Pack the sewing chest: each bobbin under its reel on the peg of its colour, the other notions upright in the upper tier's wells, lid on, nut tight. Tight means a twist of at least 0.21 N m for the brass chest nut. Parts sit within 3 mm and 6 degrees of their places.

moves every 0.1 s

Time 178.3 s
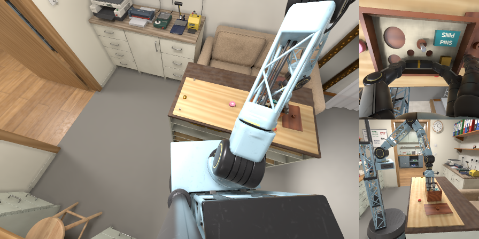C564 R660704379506600498596493472064t500455676i530611667m500542678r470611668e589542360

R500501500
Rt500503500m500497500
R500500500t500501500m500499500
Rt500499500m500501500
R500499500
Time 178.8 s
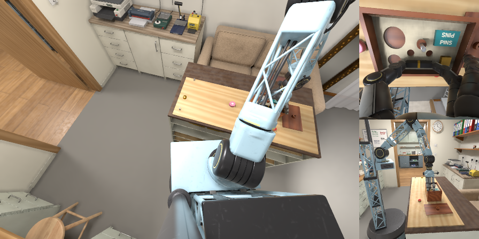C564 R660704379506600498596493471065t500455676i530611667m500543678r470611668e589542360

Rt500498500m500501500
R500498500t500498500m500501500
R500497500t500496500m500504500
R500493500t500496500
R500488499t500497500i500504497r500504497
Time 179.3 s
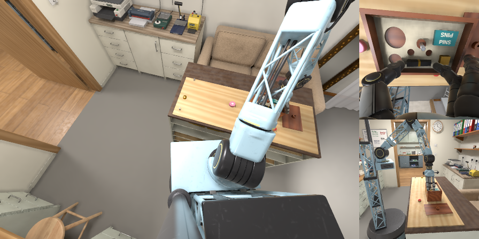C564 R660702379507600498596493471073t500451676i530611667m500547678r470611668e588541360

R500483500i500509494r500508494
R500482500i500510492r500510492
R500488500i500509493r500509493
Ri500504496r500507495
R500500500i500505496
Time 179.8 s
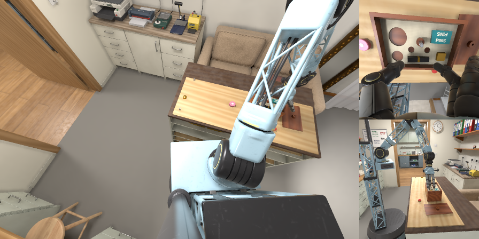C564 R660697379507600498596493471074t500450676i530620661m500547678r470624658e585537358

R500500500i500505496
hold
Rr500502498
hold
hold
R499495500499500497500
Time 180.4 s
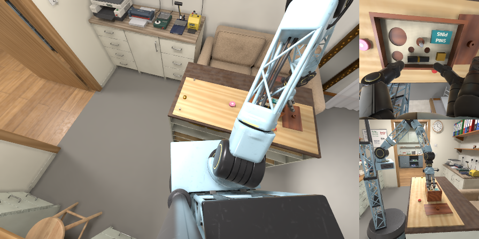C564 R660697379507600498596493471074t500450676i530625657m500547678r470623659e585537358

R499490500498501493500
R497490500496501487500e463498510
R495494500494501482500e454504516
R496500501494500483500e458509518
R497505501496500488500
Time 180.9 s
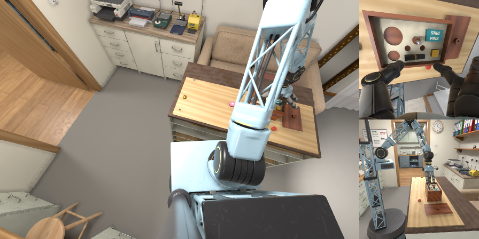C564 R660693379527596492592472472074t500450676i530625657m500547678r470623659e570537362

R500510500498500494500
R500513500499500497500
R501511500
R502507499
R504502499
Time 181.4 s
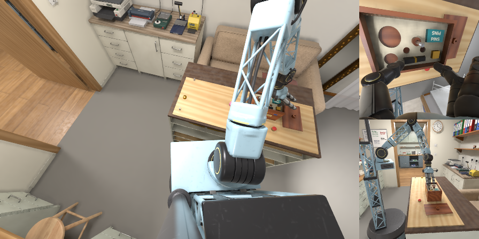C564 R660698378533594490590466472074t500450676i530625657m500547678r470623659e567542367

R504501499
R502501499
hold
R500499499
R500496500
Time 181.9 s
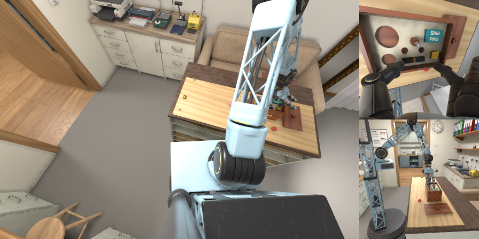C564 R661698378533594490590466472074t500450676i530625657m500547678r470623659e568542367

R501496500
R504498499
R505501498
hold
R500499500
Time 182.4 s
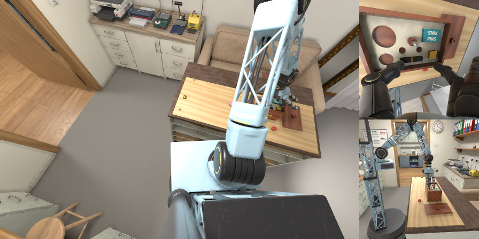C564 R662698378533594490590466472074t500450676i530625657m500547678r470623659e568542367

R498494501
R496488501
R494483502
R494485501
R497492501
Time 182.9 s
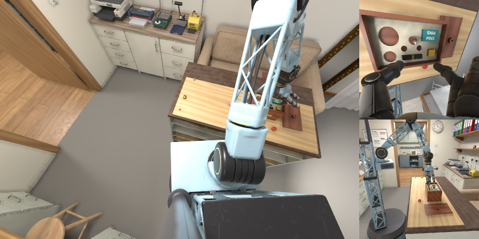C564 R661692378533594490590466472074t500450676i530625657m500547678r470623659e565539365

R500498500
hold
hold
hold
hold
R504498493501500502500t500502500m500498500r500502498
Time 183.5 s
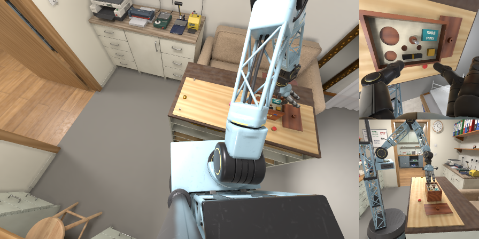C564 R660692378533594490590466472074t500450676i530625657m500547678r470623659e564538364

R508497484501500505500t500506500m500494500
R515501472502500508500t500509500m500491500e541487479
R519508465503500511500t500511500m500489500e550491478
R521515461504500512500t500501500m500498500e554498480
R522520459505500513500t500504499i500497503m500495499r500500499e554507486
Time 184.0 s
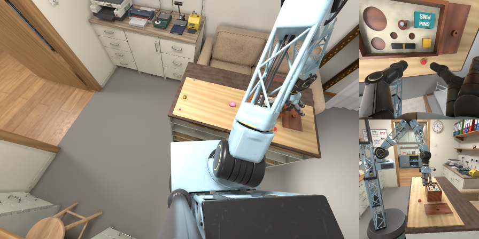C564 R667694365520598493593479471056t500459676i530625657m500538678r470622660e583535356

R520527460504499512500t500502500i500500499m500498500r500503497e552516493
R519532464504499511500t500505500i500500499m500495500e549524499
R516538470503500509500t500505500e548529499
R513542477503501507500t500502500i500501499r500504496e548530496
R509540485502500505500t500503499i500499502m500495499r500501499e541526495
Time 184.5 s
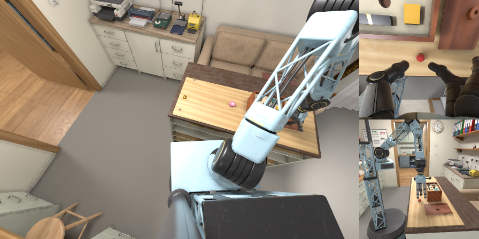C564 R676711348502600499596498471048t500463676i530624657m500534678r470621661e607547354

R504531492t500501500i500501500m500499500r500504496e528519496
R501518497t500501500m500501500
R499507499r500505496
hold
Rr500505496
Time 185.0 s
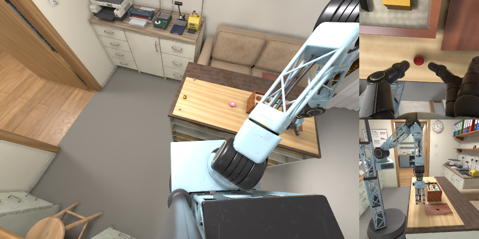C564 R676720346500600500596500471046t500464676i530624657m500533678r470622659e615552354

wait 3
Rr500502498
hold
hold
R499506499t500503500m500497500r500502498
R498513498t500504500m500496500
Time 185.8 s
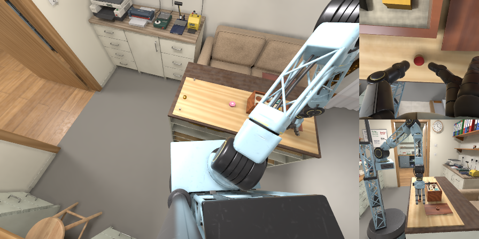C564 R676722346500600500596500471044t500465676i530624657m500532678r470623659e616552353

R498517498t500504500m500496500
R499515500t500504500m500496500
R499511500t500504500m500496500
R500507500t500504500m500496500
Rt500504500m500496500
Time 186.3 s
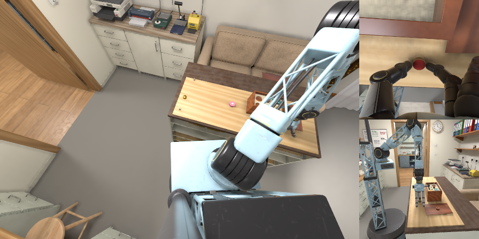C564 R676728346500600500596500471033t500470675i530624657m500526678r470622659e619556354

Rt500504500m500496500
Rt500504500m500496500
Rt500501500i500499500m500497499r500502498
Rt500501499i500497503m500496498r500499501
Rt500503499i500496504m500494498r500497502
Ri500497502m500495499r500497503
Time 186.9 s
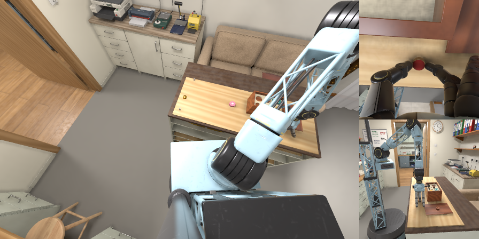C564 R676728346500600500596500471030t500472676i530620661m500524677r470621661e620557354

Ri500497502r500497502
Rr500495504
hold
Ri500504497r500495503
R500495500
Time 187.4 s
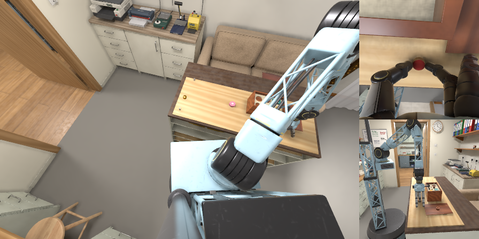C564 R676728346500600500596500471029t500472676i530613667m500525678r470614666e620557354

R500487500
R499473501500497500500i500503498r500498501
R497458503500492500500
R494449507500481501500t500502500i500501499m500498500
R490447512500468501500t500499501i500509492m500501501r500514490
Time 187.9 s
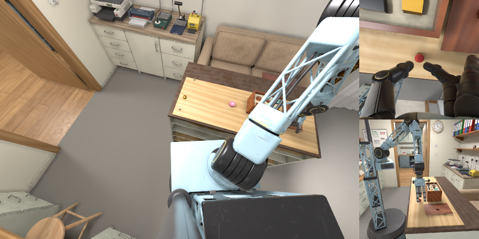C564 R675712347500600500599500483022t500475675i530616664m500520677r470611667e611545350

R488453515499458502500t500503501m500498501e473466485
R487462517499453502500t500503501i500507494m500497501e479472485
R487471518500452503500t500504500e487479485
R490482513500465502500t500505500m500495500e494486488
R496492506500483501500t500505500m500495500e498494495
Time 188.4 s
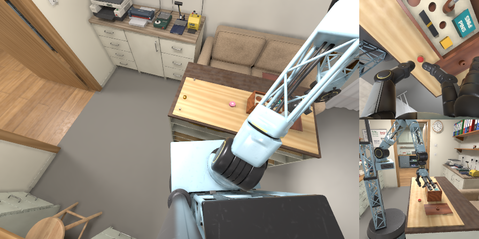C564 R669694355498600499584502554016t500478676i530625657m500517678r470625657e602532342

Rt500505500m500495500
R500501500t500505500m500495500
Rt500505500m500495500
R500500500500500500500t500505500m500495500
R500499500500499500500t500499500m500504500
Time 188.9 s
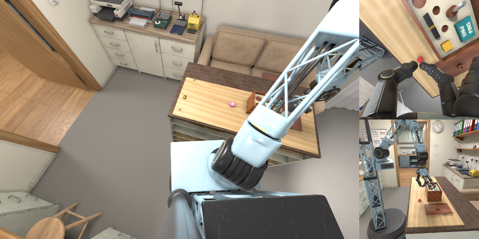C564 R669695355497600499582503557001t500485676i530625657m500510678r470625657e602532342

R501495499500493500500t500494500m500509500
R502490497501485500500t500490500m500512500
R503487496501472500500t500488500m500512500
R504488494501462500500t500488500m500512500
R505490493501457500500t500488500m500512500
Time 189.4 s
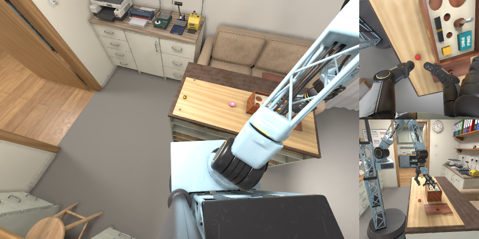C564 R670690354498600499557502582026t500474676i530625657m500524678r470625657e604528336

R505492493501456499500t500490500m500510500
R505496493501456499500
R505499493501456500500
R505504492500456500500
R505507493501456500500
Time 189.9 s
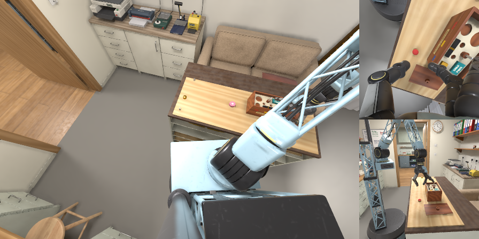C564 R672689350499600499483500598045t500465676i530625657m500533678r470625657e611525324

R504513493501456500500e520505485
R505520493501456500500e524510488
R505534493500458499500e531519492
R505545494500461499500e537527495
R503553495500471499500e538534502
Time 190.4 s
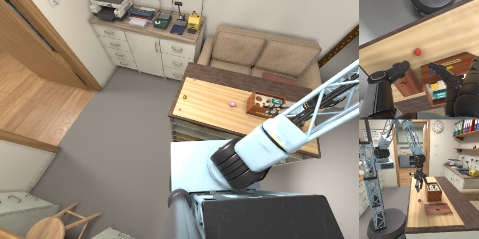C564 R675702347500600499420500560046t500465676i530625657m500533678r470625657e625532319

R502553497501482500500e534535507
R500542499501492500500e524529509
R500527499501497499500e514519507
R500511500e506508503
hold
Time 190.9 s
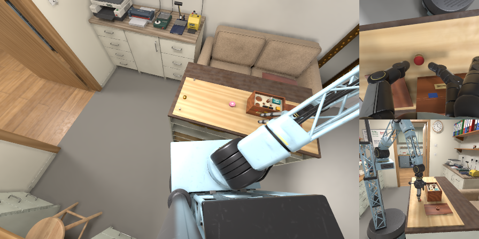C564 R675720346500600500411500545046t500465676i530625657m500533678r470625657e636544322

R500500500500500500500
hold
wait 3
R500506500t500504500m500496500
R500513500t500505500m500495500
R500518500t500505500m500495500
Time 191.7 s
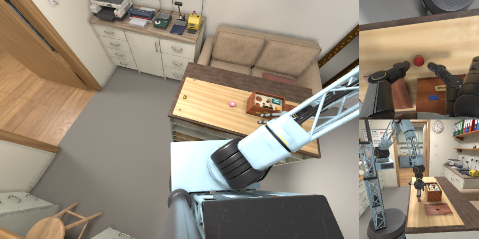C564 R675723346500600500411500545041t500467676i530625657m500531678r470625657e637546322

R501516500t500505500m500495500
R501511500t500505500m500495500
R500507500t500505500m500495500
Rt500505500m500495500
R499501500t500501499m500498499
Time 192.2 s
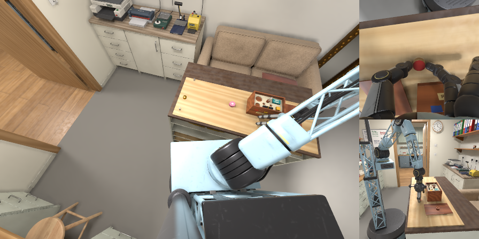C564 R676728346500600500411500545030t500473676i530625657m500526679r470625657e640550324

Rt500502499i500497502m500495498r500497502
Ri500495504r500495504
Rt500504499i500493506m500494499r500493506
Ri500492506r500492506
Ri500492506r500492506
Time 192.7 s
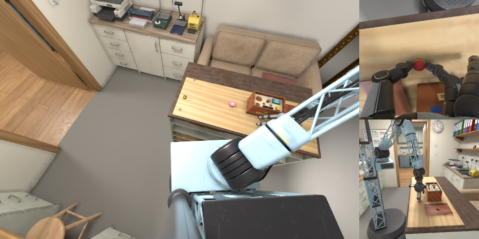C564 R675728346500600500411500545029t500472676i530618663m500525678r470618663e640550324

hold
Ri500496503r500496503
hold
hold
R500492500
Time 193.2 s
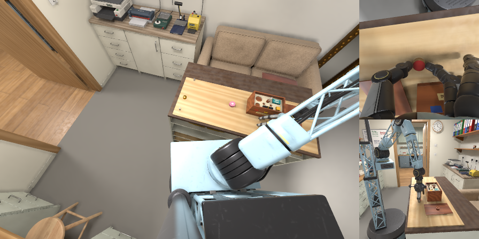C564 R675728346500600500411500545029t500472676i530611668m500525678r470611668e640550324

R499482500
R497467503500499500500
R494457506500496501500
R490450514499492502500
R484449521499487502500
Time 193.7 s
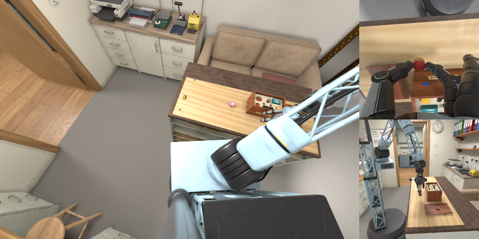C564 R672709350499600500408499538029t500472676i530611668m500525678r470611668e631538319

R477454530499483503500e470472497
R472461536499479504500e474479500
R469470541499476505500e481487503
R468478544500474505500e488493506
R465488546500473506500e495501510
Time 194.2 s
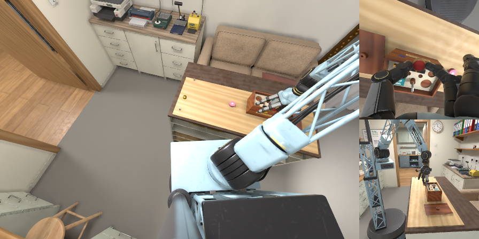C564 R658692369493600498400493499029t500472676i530611668m500525678r470611668e619528319

R465497546501473506500
R469511540501477505500
R477520531501482504500
R486522517501490503500
R494517508501496501500
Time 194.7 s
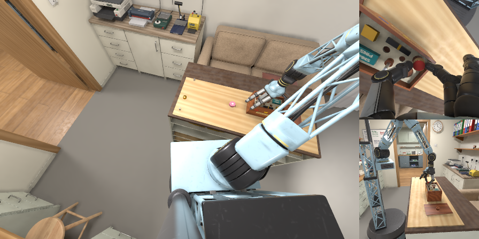C564 R646699384487599495406487469029t500472676i530611668m500525678r470611668e622535327

R498509501501499500500
hold
R500500500
hold
hold
hold
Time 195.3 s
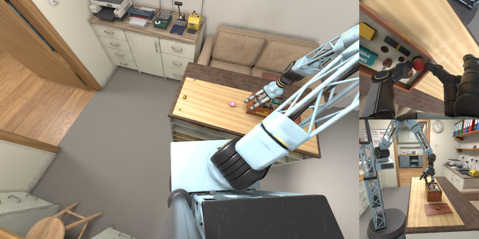C564 R646701384488599496406487468029t500472676i530611668m500525678r470611668e623537328

hold
R500503501
R500507503
R500508503500501500500
R500506502
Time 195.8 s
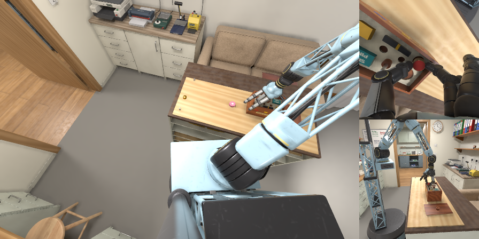C564 R646703385487599496406487468029t500472676i530611668m500525678r470611668e624538329

R500503500
R500503500
hold
hold
R500501500
hold
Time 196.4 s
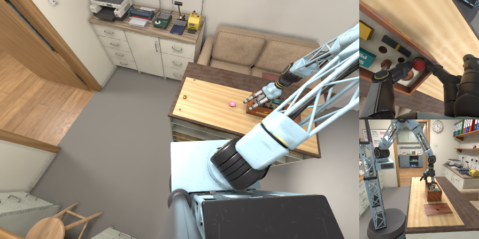C564 R646704385488599496406487469029t500473676i530611668m500525678r470611668e624539330

hold
R500500500t500503500m500496499
R500499500t500501500m500498500
Rt500499500m500501500
R500498500
Rt500499500m500501500
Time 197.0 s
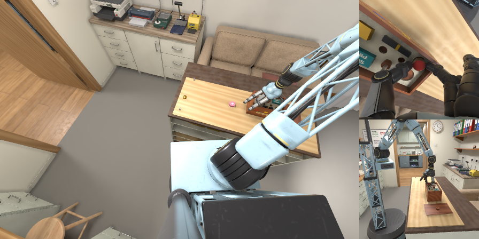C564 R646704385488599496406487469032t500472676i530611668m500526679r470611668e624539330

R500497500t500499500m500501500
R500493500t500497500m500503500
R500487500i500505496r500505496
R499483500i500509493r500509493
R499482499i500511492m500501499r500511492
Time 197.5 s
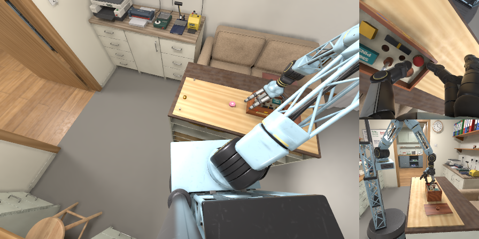C564 R646699385488599496406487469037t500469676i530615665m500529679r470615665e623536328

R500488499i500509493r500509493
hold
Ri500502498r500502498
Ri500503497r500503497
hold
Ri500504496r500504496
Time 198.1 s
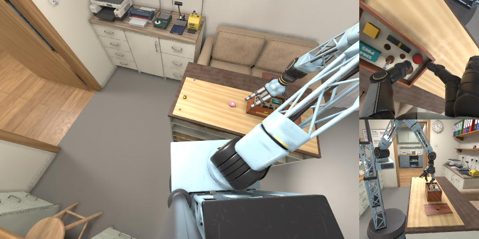C564 R646696385488599496406487469038t500468676i530621660m500529678r470622660e622534327

Ri500505496r500504496
hold
Ri500503497r500503497
hold
hold
R499503502500495499500r500503497
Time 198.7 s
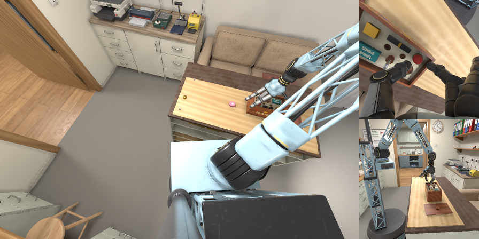C564 R646696385488599496406487469038t500468676i530625657m500529678r470621661e622534327

R498507503500490499500
R497510504501487498500
R497510504501488498500r500503497
R498511502501492499500
R499512501r500503497
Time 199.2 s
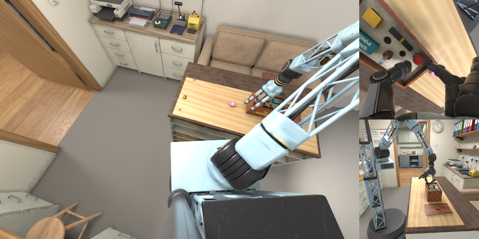C564 R645700387491599495413489452038t500468676i530625657m500529678r470619662e623537329

R501511500r500503497
R501507501r500506494
R501504501
R501503501m500501501
R502502501
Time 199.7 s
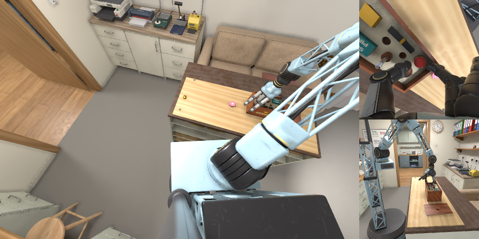C564 R646704387490599495413489452037t500468676i530625657m500528677r470619662e625539331

R502501501m500502501
R502501500
R502501500
Rt500499500
R501500500t500498500
R500497500
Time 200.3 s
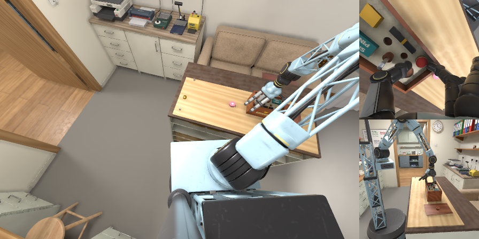C564 R646704387491599495413490452037t500470676i530625657m500530678r470619662e625540331

R499494500
R499489500m500499500
R499486500
R499483500
R499484500t500501500
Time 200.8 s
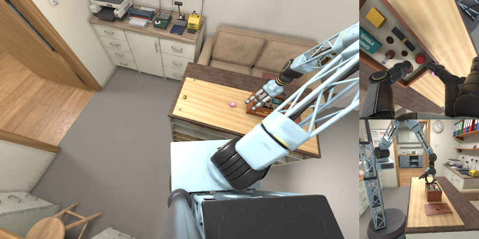C564 R646699387491599495413490452038t500468676i530625657m500529678r470619662e623536328

R500489499
hold
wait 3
Rm500501500
hold
hold
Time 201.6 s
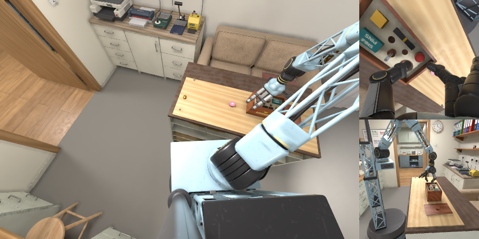C564 R646696387491599495413489452038t500469676i530625657m500530678r470619662e622535327

R494493502t500497500m500503500
R486488504500500499500t500493500m500506500e484489502
R468491509501500497500t500490500m500509500e474486509
R453501514502500496500t500490500m500510500e469489517
R446512517502500496500e469495525
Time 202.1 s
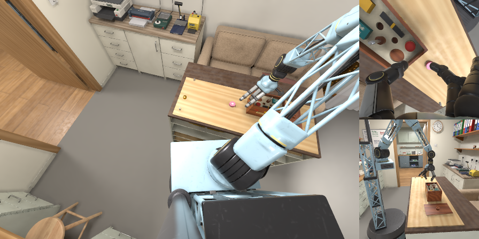C564 R633694391495600497412494452056t500460676i530625657m500539678r470619662e614530330

R448521516502501497500e471502531
R452530514502501497500e474509536
R457537512502500497500
R466544509t500499500
R476546507501500498500
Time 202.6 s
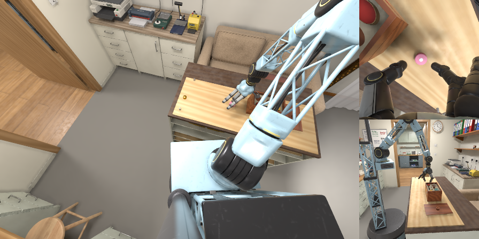C564 R612712398499600499412499453061t500457676i530625657m500542678r470619662e602536348

R487537504
R494524502
R499511500
hold
hold
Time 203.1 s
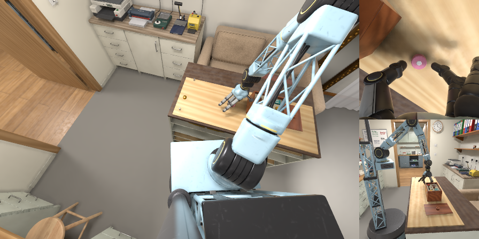C564 R609721398500600500412500453062t500457676i530625657m500542678r470619662e599544357

hold
hold
hold
hold
R499506502t500503500m500496500
R499512503t500505500m500495500
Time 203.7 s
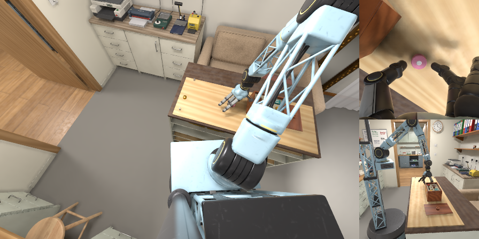C564 R609722399500600500412500453059t500458676i530625657m500540678r470619662e600544357

R499516502m500495500
R499515500t500505500m500495500
R500511500t500505500m500494500
R500507500t500505500m500494500
Rt500505500m500494500
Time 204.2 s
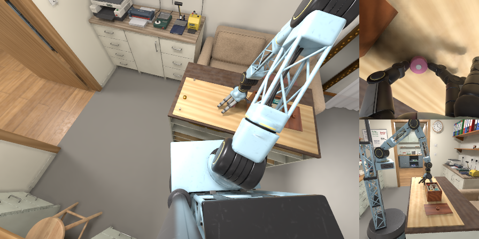C564 R609728399500600500412500453045t500464676i530625657m500532678r470619662e600549361

Rt500505500m500494500
Rt500502500i500499501m500496499r500505495
Rt500502499i500494505m500495498r500502498
Ri500493506r500501499
R500500500i500493506r500499500
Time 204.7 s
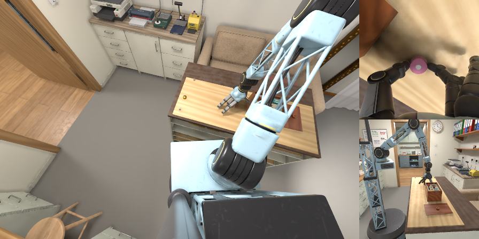C564 R609728399500600500412500453043t500465676i530621660m500531678r470617663e600549361

Ri500492506m500496499
hold
hold
R500491500i500496502r500504497
R501481500
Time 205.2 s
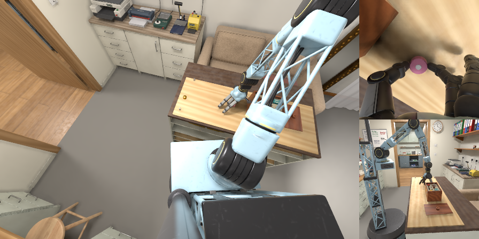C564 R609726399500600500412500453043t500464676i530611667m500531678r470612667e600549360

R504465500
R509455499
R519449499e505467463
R530450498499500501500e511472461
R541456499e519480463
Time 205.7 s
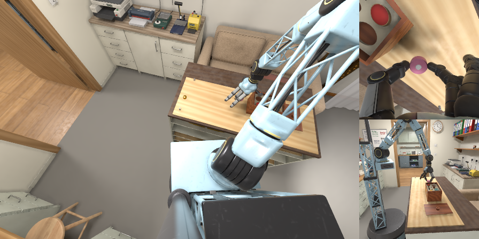C564 R618703399500600500412500453043t500464676i530610667m500531678r470614666e601534346

R551465498499501502500e525489468
R557478498499501502500
R559488498
R555501498499500501500
R547509498
